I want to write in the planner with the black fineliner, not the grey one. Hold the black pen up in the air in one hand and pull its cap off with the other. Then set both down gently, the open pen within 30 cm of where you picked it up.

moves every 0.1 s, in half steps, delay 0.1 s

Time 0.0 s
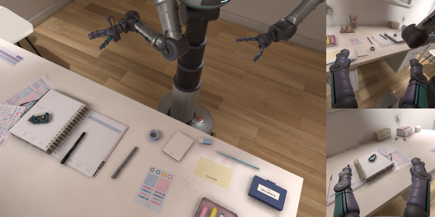C554 R437654440421516441442513581083t500450596i508549597m492549597e513648429 L578642423414516451449491586083t500550596i508451597m492451597e640591465

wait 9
R499498496
R497494477507498497500t500504500i500496500m500496500
R494488454513494495500t500507500i500493500m500493500
R492482433518490494500t500510497i500490497m500490497
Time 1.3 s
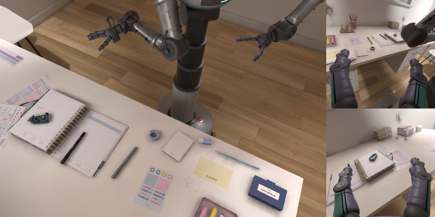C554 R437653437422519440442511580082t500453596i508546597m492546597e513647428 L578642423414516451449491586083t500550596i508451597m492451597e640591465

R489480420520490492500t500510493i500490493m500490493
R489480412524490491500t500509492i500490491m500490491
R488478405527488490500t500508491i500490491m500490491
R488478403525488489500t500509493i500491493m500491493e499470467
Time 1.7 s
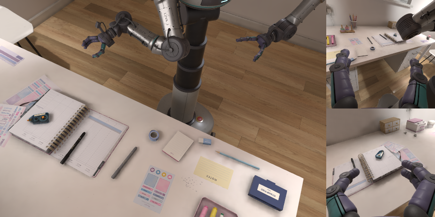C554 R434649419428533439436502577055t500465590i508532590m492532590e513641420 L578642423414516451449491586083t500550596i508451597m492451597e640591465

R486480405525488489500t500510496i500490496m500490496e498484483
R486484403527488490500t500508498i500490498m500490498e489488485
R486484403526488491500t500509500i500495500m500495500e483482476
R489486401526488491500t500506500i500495500m500495500e477470466
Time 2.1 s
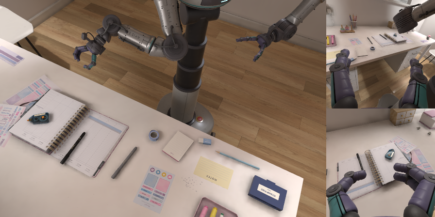C554 R431646398437550441429494570033t500476584i508520585m492520585e512637414 L578642423414516451449491586083t500550596i508451597m492451597e640591465

R487488401527486490500t500502500i500496500m500496500
R486490403527486490500
R486494403526488491500t500502500
R486502403526488491500t500503500
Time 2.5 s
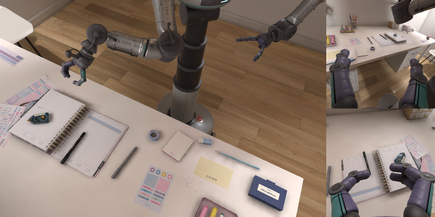C554 R428643377447565446422486561025t500480584i508516585m492516585e506629406 L578642423414516451449491586083t500550596i508451597m492451597e640591465

R486508407524488491500t500502499i500497499m500497499
R485518419523490491500t500500499i500499500m500499500
R488526432518492492500t500501500i500499500m500499500e450470487
R492530451511494494500i500501500m500501500
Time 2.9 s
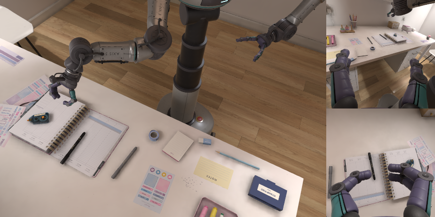C554 R425646358455577456417481552021t500482583i508515584m492515584e496621401 L578642423414516451449491586083t500550596i508451597m492451597e640591465

R494530470507496497500i500501500m500501500
R497520487
hold
hold
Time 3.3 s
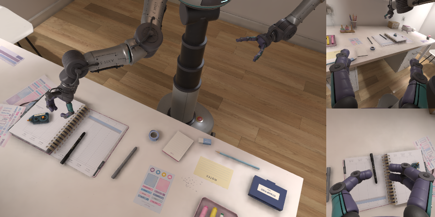C554 R424651353457580458415481549021t500483584i508516584m492516584e489619401 L578642423414516451449491586083t500550596i508451597m492451597e640591465

hold
R500504500 L500502500
R500512500e500512500 L500510500e500512500
R500524500e500526500 L500524500e500526500
R500536500e500536500 L500538502e500538500
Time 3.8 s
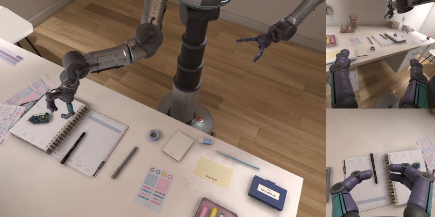C554 R424653353457580458415481549021t500483584i508516584m492516584e489620401 L578643423414516451449491586083t500550596i508451597m492451597e640592465

R500546500e500542500 L500548502e499546496
R500554502e500548502 L500552500e499552496
R500548500e500546502 L500548500e500548498
R500542500e500542500 L500542500e500542500
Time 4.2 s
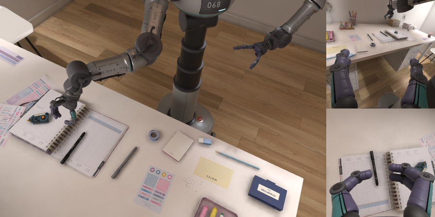C554 R424662353457580458415481549021t500483584i508516584m492516584e489629401 L578653423414516451449491586083t500550596i508451597m492451597e640601465

R500540502e500542500 L500540500e500540500
R500540502e500542500 L500540500e500542500
R500540500e500540500 L500540500e500542500
R500538500e500538498 L500538500e500538500
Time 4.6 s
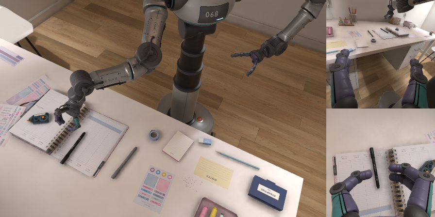C554 R424672353457580458415481549021t500483584i508516584m492516584e489638401 L578662423414516451449491586083t500550596i508451597m492451597e640610464

R500540500e500540500 L500540500e500540500
R500538500e500540500 L500538502e500540500
R500540500e500540500 L500540502e500540500
R500538500e500540500 L500540500e500540500
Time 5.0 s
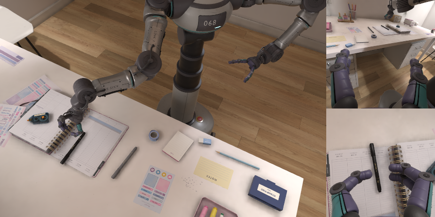C554 R424680353457580458415481549021t500483584i508516584m492516584e489647401 L578671423414516451449491586083t500550596i508451597m492451597e640619465

R500538500e500540500 L500538500e500540502
R500530502e502538498 L500530500e501534506
R500518502e502526498 L500518500e501522506
hold
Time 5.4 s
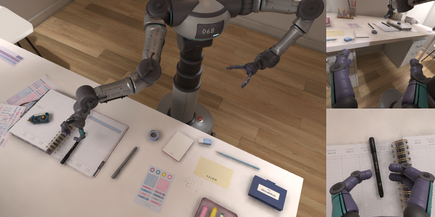C554 R424688353457580458415481549021t500483584i508516584m492516584e489655401 L578679423414516451449491586083t500550596i508451597m492451597e640627465

hold
hold
hold
R500522498
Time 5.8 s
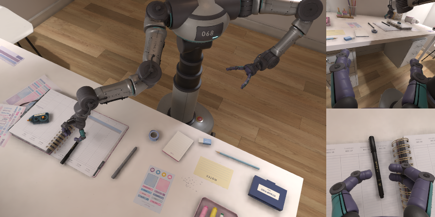C554 R424689353457580458415481549021t500483584i508516584m492516584e489657401 L578679423414516451449491586083t500550596i508451597m492451597e640628465

R499544496
R497554495
R499554496
R498544498
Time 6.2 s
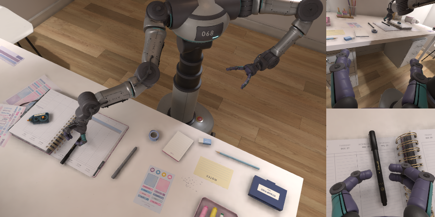C554 R424696352457580458415481549021t500483584i508516584m492516584e488659402 L578679423414516451449491586083t500550596i508451597m492451597e640628465

R500530500
R500516500
hold
hold
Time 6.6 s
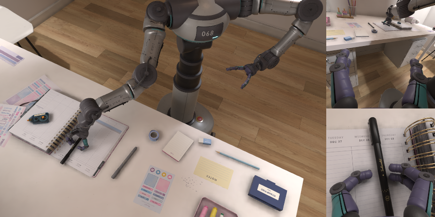C554 R424703352457580458415481549021t500484584i508516584m492516584e486662404 L578679423414516451449491586083t500550596i508451597m492451597e640628465

hold
Rt500503501i500497500m500497500
Rt500505500i500495500m500495500
R500502500500500500500
Ri500495500m500495500
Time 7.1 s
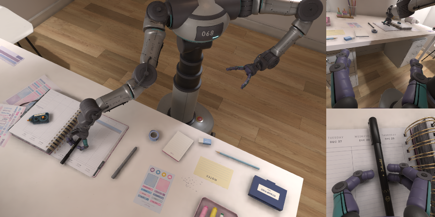C554 R424703352457580458415481549013t500487583i508512585m492512584e486662404 L578679423414516451449491586083t500550596i508451597m492451597e640628465

Rt500502500i500495500m500495500
Rt500502500i500495500
Rt500503500i500495500m500495500
R500502500t500504500i500495500
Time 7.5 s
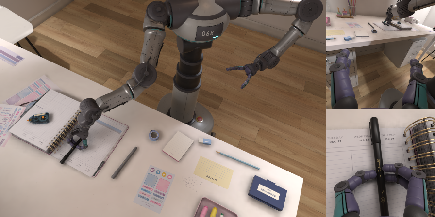C554 R424703352457580458415481550008t500489584i508507585m492509584e486662404 L578679423414516451449491586083t500550596i508451597m492451597e640628465

Rt500502499i500498499m500498500
Rt500509494i500492494m500493496
Rt500514488i500487490m500488492
Rt500516486i500485488m500487491
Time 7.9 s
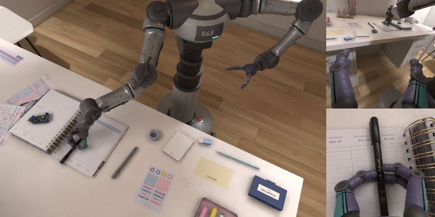C554 R424703352457580458415481549006t500490584i508507585m492508584e486662404 L578679423414516451449491586083t500550596i508451597m492451597e640628465

Rt500517486i500484488m500486492
hold
Ri500483487
hold
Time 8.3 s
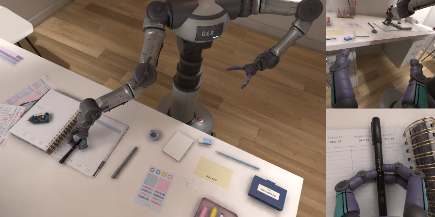C554 R424703352457580458415481549006t500490584i508508585m492507584e486662404 L578679423414516451449491586083t500550596i508451597m492451597e640628465

hold
R504484501 L491496494500502500500t500496500i500504500m500504500
R507464504 L483494486500504500500t500493500i500507500m500507500
R513452507498492502500t500516486i500485489m500489493 L477492483498506498500t500491500i500509500m500509500
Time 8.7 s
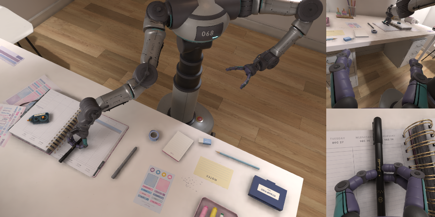C554 R424701352457580458415481549005t500490585i508507585m492507584e486662403 L577679422414516452450491586083t500548596i508453597m492453597e640628465

R520450511496484501500t500513489i500487491m500492495 L476490480498506498500t500490500i500510500m500510500
R526458512494474501500 L472488479500508498500t500491500i500510500m500510500
R528466514493468503500 L468488477500508498500t500492500i500511500m500511500
R527470516493464503500 L465488474498508498500t500494500i500504500m500504500
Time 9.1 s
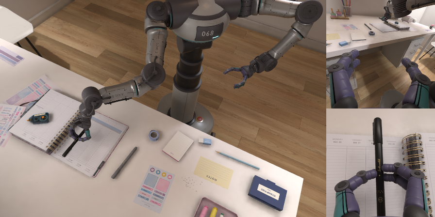C554 R429692354463578449409482537005t500490584i508507585m492507585e493660402 L571677418412517457455492589059t500536596i508465597m492465597e638627459

R529472517493464503500e515516507 L463488471498508498500t500495500i500504500m500504500
R531474517491464504500e510526512 L461486471498510498500t500499500
R535476516491462504500e507530516 L461486471498510498500t500491500i500512499m500512499
R535478516491462502500e502532519 L462486469498510498500t500502500i500502500m500502500
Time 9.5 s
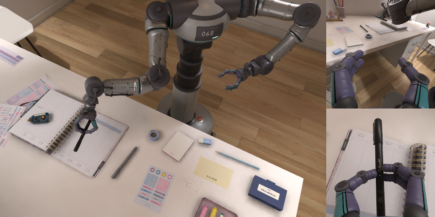C554 R436686357476574437403480513005t500490584i508507585m492507585e497663403 L563674412409518463461494592049t500531596i508471597m492471597e633626451

R535482518491464502500e498532520 L462486469498510498500t500500499
R535484518491464502500e496530520 L459486471498510498500t500501499
R537484518493464503500e493528521 L459486473498510498500
R537484518493464503500e491526521 L459488473500508498500t500499500
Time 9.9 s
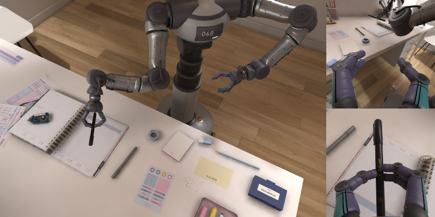C554 R445681361496569428404478485005t500490584i508507585m492507585e496671408 L553671405407520470469496595045t500529596i508473597m492473597e624623441

R537486518493464503500e490524518 L461488471500508498500
R537486518491464502500e487524520 L461488471498510498500
R537486518491464502500e485526523 L459488473498510498500
R537488518491464502500e482524525 L459488473498510498500
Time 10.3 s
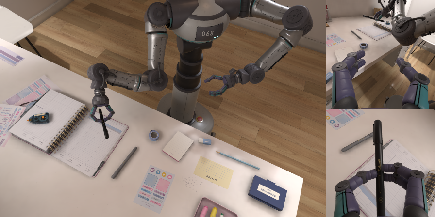C554 R452678364512565425410474464005t500490584i508507585m492507585e495675412 L546669399405521476475496597045t500529596i508472597m492472597e618621436

R537490518493464503500e480524524 L459488473498510498500
R537490518493464505500e472526533 L459488473498510498500
R537488518491464504500e460532544 L457490472498510498500
R537490518491464502500i500493496m500489493e457528546 L457490474498508498500
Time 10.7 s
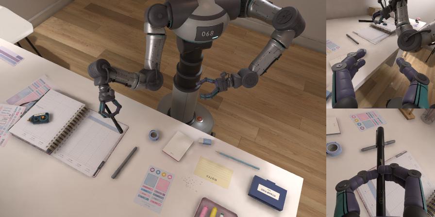C554 R461676368529562427424469443000t500493583i508499580m492509585e490681418 L537667393404522483482498598045t500529596i508472597m492472597e608620431

R539492519492464500500t500509492i500497500m500487492e463520537 L457492474498508498500
R539492517491464502500t500509493i500498500e471512530 L456492476498510498500
R539492517493462503500t500505496i500501501m500491495e474508525 L456494476498510498500
R539492519493462503500t500506495m500490494e477506522 L456494478498510498500
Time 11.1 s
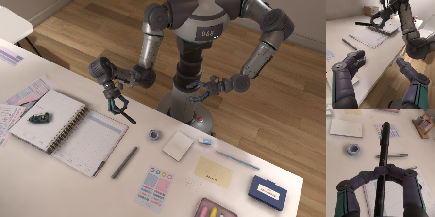C554 R469674372547559434442464427000t500493583i508498580m492509585e483685426 L527665388403524490489499599045t500529596i508472597m492472597e597620427

R539492519491464502500t500508493i500499499m500488492e480504518 L453496480498510498500
R539492519491464502500t500509493i500498499e482502517 L454498484500508498500
R539492517491464502500t500511493i500496499m500486492e483500513 L456500486500508498500
R539492517491464502500i500496499e486500509 L459502491
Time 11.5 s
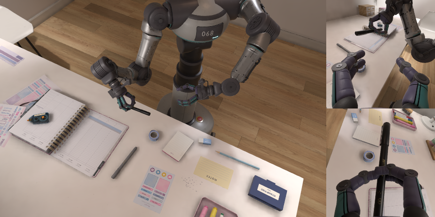C554 R478673376562556446465459416000t500493583i508498580m492508585e478686430 L517664384403526496496499600045t500529596i508472597m492472597e585623425

R539494517493464503500t500511492e484498509 L462504494e476524497
R537494516493466503500i500496498m500485491e480498508 L468504495e486526497
R533496516493470503500e480496508 L472504496e486524499
R521496509496480501500e489498506 L476504499e486520499
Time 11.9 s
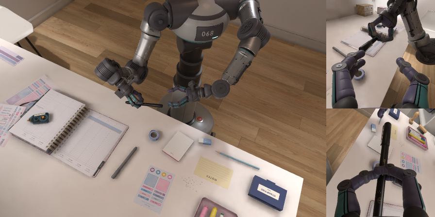C554 R487672380574555462490453412000t500493584i508497581m492509586e473686433 L509666383404526498498499600045t500529596i508472597m492472597e578629424

R507498504t500508495i500499500m500487493 L480504500
Rt500509494i500498500m500487492 L482504500
Rt500511493i500497499m500485490 L483504502m500504500
Rt500512491i500496497m500484488 L487504505i500501500m500507500
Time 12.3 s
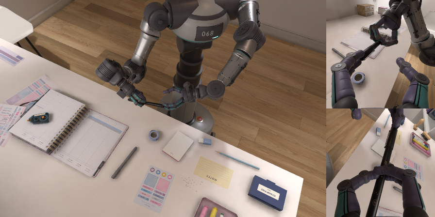C554 R488671381575555464493452412000t500493583i508497581m492508586e473685433 L506666382404526497497500600049t500529596i508471597m492465596e576631424

Rt500514489i500494496m500483487 Lm500511501
Rt500515488m500482486 Lm500514501
Ri500493496m500481485 Lm500516501
Ri500494497 L497500503m500518501
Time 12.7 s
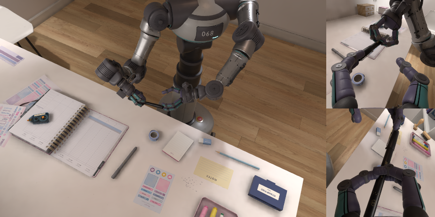C554 R488671381575555464493452412000t500494583i508496580m492508586e473686433 L506666382404526497496500600050t500529596i508472597m492463595e576631424

L510498502m500519501
R504498499 L523492499500504502500m500520500
R502490500500494498500 L522484501m500517499
R499482506505486497500t500514489i500496498e480486489 L518478504500504500500m500507500
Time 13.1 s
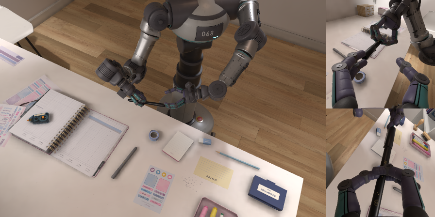C554 R488671381576555465494452412000t500494583i508495580m492508586e473686433 L509665381403526498497500600042t500529596i508473597m492479596e577630424

R496472509507478495500t500511492i500498500m500484487e464476486 L508468510500506500500m500494501
R495466513507474495500i500497498e456468486 L501462513500508502500m500490501
R495460515510470494500e454460486 L499458514500508502500
R495458515510468494500e454456486 L499456514500506502500m500495500
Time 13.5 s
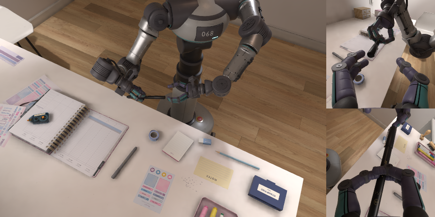C554 R488665383582554481507457410000t500494584i508496580m492508586e466681430 L510658383403525502502500600044t500529596i508473597m492476597e580626425

R495462513510472494500e462460488 L499460514500506502500
R495470511508478493500e472468490 L499468512500506502500
R496482507503486497500e485480495 L501480506
hold
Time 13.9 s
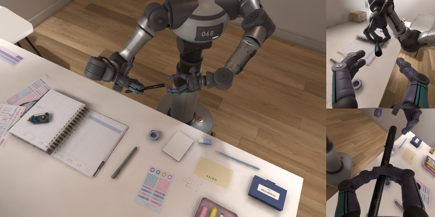C554 R487658386586551500523462410000t500494584i508496580m492508586e458673428 L510651386403524506506501600045t500529596i508473597m492473597e581620426

hold
Rt500511493m500483486
L498500502t500498500i500502500m500501500
L485504503500494498500t500495500i500505500m500505500
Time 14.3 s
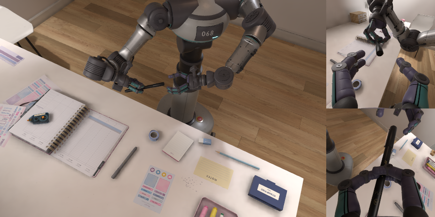C554 R487657386586551501524461411000t500494584i508496580m492508586e458672428 L510650386403524506506500600045t500529596i508473597m492473597e581619426

L470508506500488498500t500492500i500508500m500508500
L466508505500486500500t500495500i500505500m500505500
L471506504500488500500t500495500i500505500m500505500
L483504504t500495500i500505500m500505500
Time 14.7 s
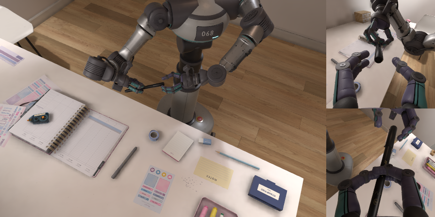C554 R487657386586551501524461411000t500494584i508496580m492508586e458672428 L503652387403525497497500600031t500522596i508479597m492479597e579619426

Lt500492498i500507498m500507498
Lt500499500i500501500m500502500
Lt500497499i500503499m500503499
Lt500500501i500500501m500501501
Rt500510494m500483485 Lt500496500i500504500m500504500
Lt500497501m500504501
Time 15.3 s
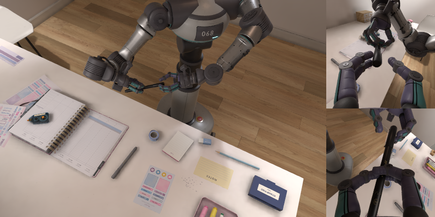C554 R487657386586551501523461411000t500494584i508495580m492508586e458672428 L502652387403525497496500600020t500516595i508484596m492485596e578619426

Lt500496500i500505500m500505500
Lt500496500i500504500m500505500
Lt500495500i500505500m500506500
Lt500496500i500505500m500506500
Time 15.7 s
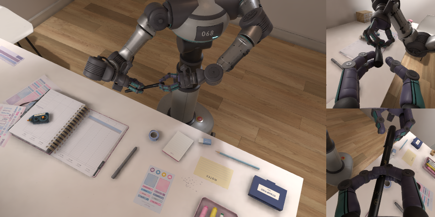C554 R487657386586551501524461411000t500494584i508495580m492508586e458672428 L503652387403525497496500600012t500512596i508488597m492489597e578619426

Lt500495500i500503500m500506499
Lt500496498i500503499m500504498
Lt500489494i500508496m500508495
Rt500510495m500483484 Lt500484490i500513493m500513493
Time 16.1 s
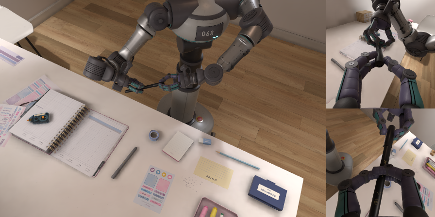C554 R487657386586551501524461411000t500494584i508495580m492508586e458672428 L503652387403525497496500600006t500509596i508491597m492493597e578619426

Lt500484491i500513494m500514493
hold
Li500510496m500515493
Rt500511493i500498499
hold
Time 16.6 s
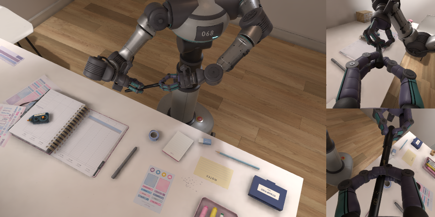C554 R487657386586551501524461411000t500493585i508495580m492508586e458672428 L502652387403525496496500600003t500507595i508493596m492493597e578619426

hold
L504498501
R498500500e489494506 L508498500
Rt500512492m500483483e486492507 L512496501
R496500501t500514490i500497498m500482481 L516494501
R496500501t500511493i500499500m500483483 L518494502
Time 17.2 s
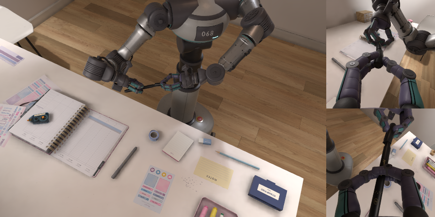C554 R486657386586551501524461411000t500493585i508495580m492507586e456671428 L504652387403525497496500600003t500506595i508493596m492493597e580619426

R494502501 L520494500t500487493i500511494m500515492
R494502501e490494506 L522494501
R494500499e486490507 L524492501
R496500499e489492506 L522494503
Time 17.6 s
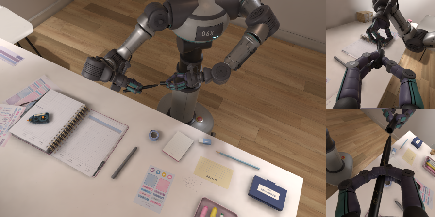C554 R485658386586551501523461411000t500493585i508495580m492508586e455670429 L509651387403525497497500600002t500506594i508493596m492493597e583617426

R496500501e490494506 L520496502
R498500502 L512496501
hold
Ri500500501
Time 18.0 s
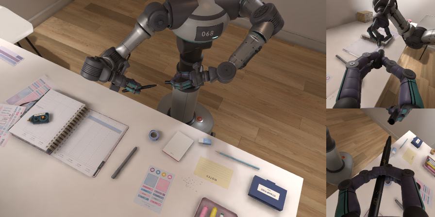C554 R484658386586551501523461411000t500493585i508495580m492508586e453669430 L512650387403525497496500600002t500506594i508493596m492493597e586616427

hold
Le504504499
Le513514497
Le520524494
Le520526494
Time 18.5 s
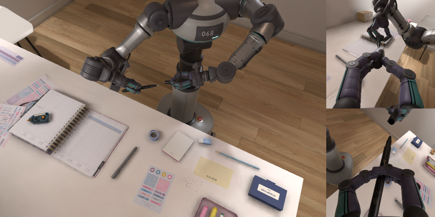C554 R484658386586551501523461411000t500493585i508495580m492508586e453669431 L512650387403525497497500600002t500506594i508493596m492493597e587617427

Lt500489494i500511495m500515492e517524496
R495500497502502500500 L500504500e515524497
R476504487502506500500 L498514498500498500500e507524495
R462508477502514500500i500500502m500483482e501496496 L495526497498492500500
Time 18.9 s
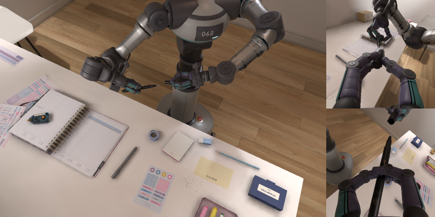C554 R484658386586551501523462410000t500493585i508495580m492508586e453669430 L512650387403525497497500600002t500506594i508493596m492493597e591622426

R456512476503526503500e495498505 L490534498495486497500
R458514476503534503500e486496517 L490536500493482496500
R460516477503536503500e487498520 L490536500493480496500
R462518475503538503500e492504517 L490538500493478494500
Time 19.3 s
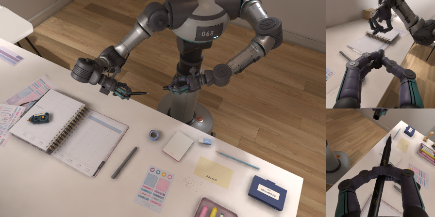C554 R475661381585552487508464407000t500493585i508495580m492507586e451668432 L510657387404526487488503599002t500506594i508493596m492493597e592627425

R464520476505538505500 L490538500493478494500
R464520476505538505500 L490538500493478496500
R464522476503536503500 L490538500491480496500
R466524476503536503500t500512492i500501503 L488536499491480496500
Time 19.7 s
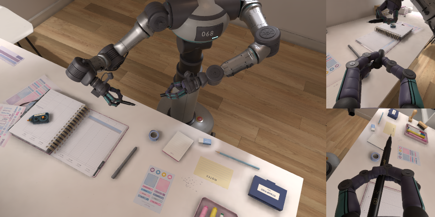C554 R467665375577555466483467407000t500493585i508495581m492507586e451669435 L508665386409528470472509596002t500506594i508493596m492493597e593636425

R466526476503538503500 L488536499493478496500
R467526474505538503500 L490538500493478496500
R469528475505536503500 L490538500493478496500
R470530477503536503500 L490536500493478496500
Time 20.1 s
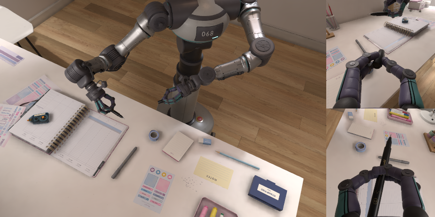C554 R459670369564557449459469414000t500493585i508495581m492508586e452671437 L506674386415529455458516589002t500506594i508493596m492493597e592649426

R470530477503538505500 L492536500491478496500
R472530478505538505500 L492538500491478496500
R474532478505536503500 L492538500493478496500
R474534478503536503500 L490538500493480496500
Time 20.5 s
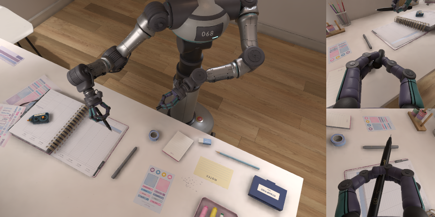C554 R453677364546561435438470428000t500493585i508495581m492508586e453674438 L504682386425528440445523580002t500506594i508493596m492493597e588662430

R474536478503538503500 L492538500493480496500
R476536478503538503500 L492538500493478496500e464546535
R476538480503538503500 L492540498493478496500t500490495m500515491e461542537
R478540481505538503500 L494540499493480496500e462534533
